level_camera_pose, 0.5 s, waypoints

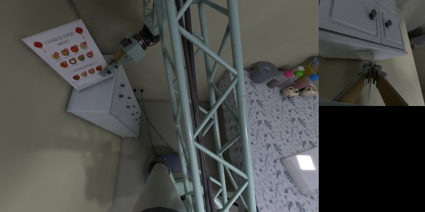R -299 565 418, -80 33 -50, 47 -17 -87, 4. Camera 936, 0 93 36, 100 0 0
R425641354420533450547483413004

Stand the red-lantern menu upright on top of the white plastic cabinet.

R425644354419532451546483413000
